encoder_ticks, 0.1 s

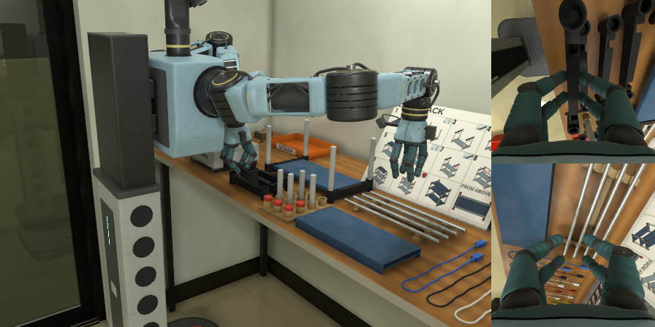R joints 117 74 -117 96 97 -89 3, 460 -418 939, -1 0 -100, 96 29 -1, 27, tips 19 -21 131, 19 22 131, -19 22 131, -19 -21 131. L joints 106 16 -111 137 -96 71 116, 253 24 863, 10 0 -99, 99 -7 10, 10, tips 19 12 130, 19 -14 131, -19 -14 130, -19 13 130. Torso joints 643. Base. Camera -438 -1070 1297, 52 80 -31, 84 -54 1
3380,2893,718,3139,3152,1038,2083,27,19,-21,131,19,22,131,-19,22,131,-19,-21,131,3258,2234,788,3603,953,2852,3363,10,19,12,130,19,-14,131,-19,-14,130,-19,13,130,643,0,0,2048

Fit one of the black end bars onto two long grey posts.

3380,2893,718,3139,3152,1038,2082,27,19,-22,131,19,22,131,-19,21,131,-19,-21,131,3325,2372,871,3562,1113,2912,2976,0,19,-2,124,19,9,119,-19,8,119,-19,-8,120,643,0,0,2048
